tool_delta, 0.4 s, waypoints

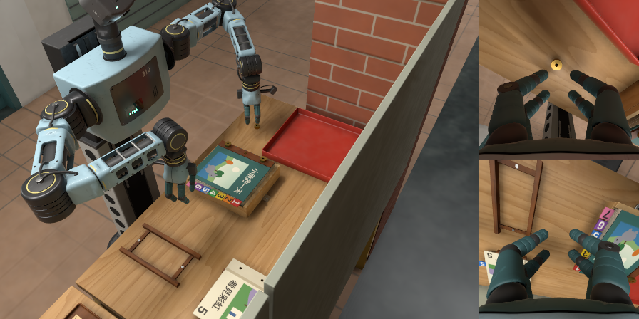R -202 898 755, 0 100 -1, 25 1 97, 30, tips 19 -23 131, 19 23 131, -19 23 131, -19 -24 131. L 1 986 1188, 0 100 -1, 6 -1 -100, 30, tips 18 23 131, 19 -23 131, -19 -23 131, -19 23 131. Base. Camera 1048, -3 71 70, 100 5 0

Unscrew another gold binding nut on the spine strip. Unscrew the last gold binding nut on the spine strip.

R475599505499500500501t500500500i500500500m500500500r500500499 L509540438500500615501t500500500i500500500m500501499r500499499 B500500500
